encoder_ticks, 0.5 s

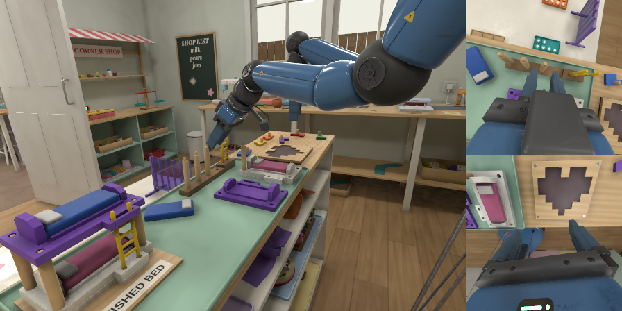R joints 7 19 95 0 -114 159, 539 -271 171, 1 1 -100, 24 -97 0, 94. L joints -25 25 71 -21 -64 35, 673 14 133, 61 7 -79, 11 -99 0, 29. Torso joints 745. Camera 220 589 329, 53 -78 -32, -83 -55 -5
2128,2269,3125,2052,755,3859,94,1760,2331,2856,1812,1318,2448,29,745

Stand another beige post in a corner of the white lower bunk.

2128,2268,3127,2053,754,3859,94,1780,2406,2648,1793,1449,2483,29,745
